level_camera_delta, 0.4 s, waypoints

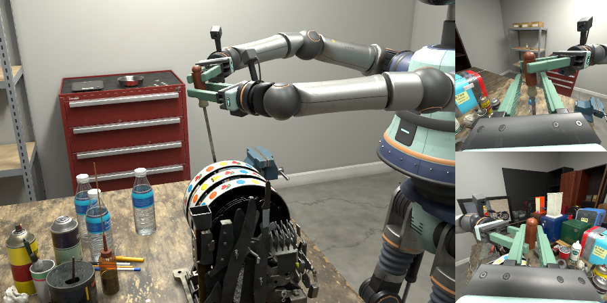R -69 210 1017, -28 0 -96, -95 15 28, 22. L -64 236 1016, -70 5 71, 71 -11 70, 40. Camera 1540, -1 35 94, 100 2 0

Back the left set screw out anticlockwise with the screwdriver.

R501505498500500500479 L499502500499498500460
